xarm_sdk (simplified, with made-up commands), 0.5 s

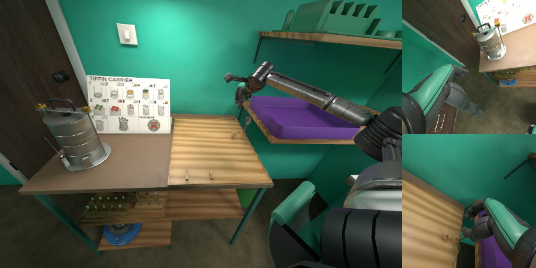R 539 -578 232, 16 -17 -97, 77 -60 23, 23, tips 15 28 124, 24 66 125, 7 66 125, -10 40 66, -21 39 60. L 458 244 330, 0 0 -100, -100 0 0, 96, tips 15 12 123, 21 -106 124, 4 -106 125, -13 -107 122, -28 -104 102. Base. Head -35 29. Camera 136 -52 499, 64 -50 -59, -57 -82 8
right.set_servo_cartesian([538.5, -577.7, 232.4, 166.7, 1.7, 51.8])
right.set_gripper_position(207)
right.move_thumb(15.0, 27.8, 124.0)
right.move_index(24.1, 66.0, 125.3)
right.move_middle(6.7, 66.5, 125.3)
right.move_ring(-9.6, 39.8, 65.9)
right.move_little(-21.5, 39.3, 59.5)
left.set_servo_cartesian([458.2, 243.9, 329.7, 179.9, -0.2, -90.0])
left.set_gripper_position(850)
left.move_thumb(15.1, 12.0, 123.1)
left.move_index(21.1, -105.7, 124.2)
left.move_middle(4.0, -106.2, 125.3)
left.move_ring(-12.5, -106.9, 121.5)
left.move_little(-28.1, -104.4, 102.2)
base.move(0.0, 0.0, 0.0)
head.move(-35.1, 29.4)

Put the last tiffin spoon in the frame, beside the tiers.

right.set_servo_cartesian([518.9, -662.6, 191.1, 174.3, 0.0, 60.5])
right.set_gripper_position(208)
right.move_thumb(15.1, 27.6, 124.0)
right.move_index(24.1, 66.1, 125.3)
right.move_ring(-9.7, 39.8, 65.5)
right.move_little(-20.9, 39.4, 59.0)
left.set_servo_cartesian([458.3, 244.2, 329.7, 179.9, -0.1, -90.0])
base.move(0.0, -0.1, 0.0)
head.move(-35.0, 29.4)
